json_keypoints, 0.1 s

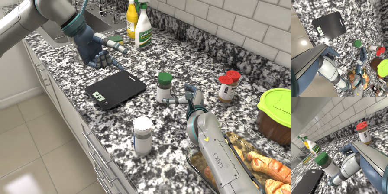R 707 34 92, 15 92 -37, 99 -17 -1, 93, tips 15 -10 122, 21 103 119, 4 105 123, -13 105 119, -28 102 98. L 546 140 260, 27 -88 -38, -22 -44 87, 55, tips 15 10 122, 21 -92 122, 5 -29 74, -7 -26 69, -18 -29 65. Camera 206 -231 579, 57 47 -67, 64 -77 0
{"right": {"points": [689.0, -75.9, 136.2, 651.7, 43.6, 92.3, 763.2, 24.6, 91.7], "thumb": [14.8, -10.3, 122.4], "index": [21.4, 103.2, 118.8], "middle": [3.9, 105.1, 122.8], "ring": [-12.5, 105.4, 119.4], "little": [-28.3, 101.5, 98.4]}, "left": {"points": [513.3, 245.7, 306.0, 538.0, 123.1, 292.8, 554.3, 156.6, 227.2], "thumb": [14.9, 10.1, 121.9], "index": [21.0, -92.1, 122.2], "middle": [5.3, -28.7, 74.0], "ring": [-7.4, -25.7, 68.6], "little": [-18.4, -28.8, 64.6]}}

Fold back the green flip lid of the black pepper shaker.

{"right": {"points": [692.4, -70.6, 133.3, 655.2, 48.9, 89.3, 766.7, 29.9, 88.6], "index": [22.0, 103.8, 119.0], "middle": [3.9, 104.9, 122.8], "ring": [-12.6, 105.3, 119.5], "little": [-28.4, 101.5, 98.4]}, "left": {"points": [513.5, 245.8, 305.8, 538.1, 123.2, 292.6, 554.4, 156.7, 227.1], "thumb": [15.0, 9.8, 122.0], "index": [21.3, -91.4, 122.5], "middle": [5.2, -28.6, 74.2], "ring": [-8.3, -25.5, 69.1], "little": [-17.1, -29.0, 64.3]}}
